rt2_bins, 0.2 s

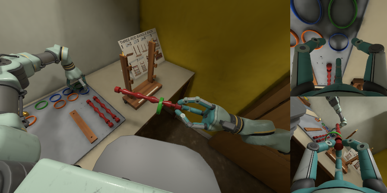R 342 -59 248, 16 99 4, 95 -16 26, 20, tips 0 -18 146, 15 9 146, -15 9 146. L 536 565 53, 0 0 -100, 99 11 0, 75, tips 0 45 147, 39 -23 146, -40 -23 147. Base. Head 12 48. Camera 102 17 552, 65 14 -75, 21 -98 0

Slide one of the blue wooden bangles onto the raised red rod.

0 128 128 128 128 128 128 247 128 128 128 127 129 127 128 128 128 127 128 119 129 129 126 120 128 128 128 128 128 128 128 128 128 128 128 128 128 128
